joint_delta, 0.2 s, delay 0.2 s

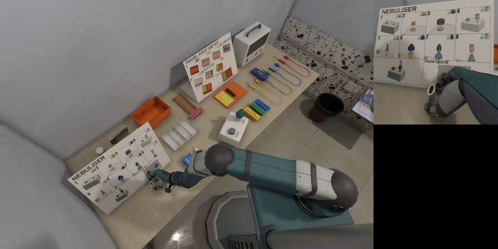R joints -71 81 89 -43 56, 230 602 829, -33 58 -74, 87 49 0, 20, tips 15 22 124, 15 72 125, 7 43 72. Torso joints 818. Base. Camera -32 446 1904, 50 -4 -87, -8 -100 1

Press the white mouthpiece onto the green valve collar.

R500500500500500492t500506501i500495500m500500502 B500500500
